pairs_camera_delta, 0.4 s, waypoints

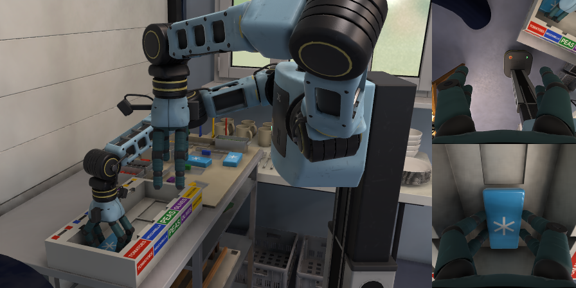R -271 258 1060, 0 95 31, 94 10 -31, 52, tips 19 -34 130, 19 34 131, -19 34 131, -19 -34 131. L -80 42 760, -1 95 32, -1 -32 95, 112, tips 19 66 131, 19 -66 131, -19 -66 131, -19 66 131. Base. Camera 619, 1 -95 -32

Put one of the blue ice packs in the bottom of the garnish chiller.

R: position x=+0 y=-7 z=-2 rotation rx=-0.5 ry=+0.1 rz=+0.0 grip=-15 thumb thumb_x=+0 thumb_y=+13 thumb_z=-2 index index_x=+0 index_y=-23 index_z=-5 middle middle_x=+0 middle_y=-22 middle_z=-5 ring ring_x=+0 ring_y=+22 ring_z=-5 | L: position x=+0 y=+0 z=+0 | base forward=+0 left=+0 turn_left=+0.0
